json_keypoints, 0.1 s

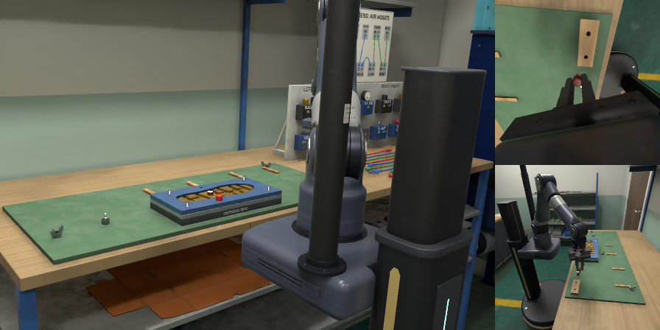R 413 -338 111, 0 0 -100, -94 -35 0, 16. Base. Camera -616 796 457, 75 -62 -24, -63 -78 4
{"arm": {"points": [413.6, -338.1, 231.2, 430.2, -331.9, 111.2, 396.1, -344.7, 111.3]}, "base": [0.0, 0.0, 0.000]}

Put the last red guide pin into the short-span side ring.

{"arm": {"points": [429.9, -270.4, 230.9, 442.9, -265.4, 110.9, 416.3, -275.4, 111.0]}}
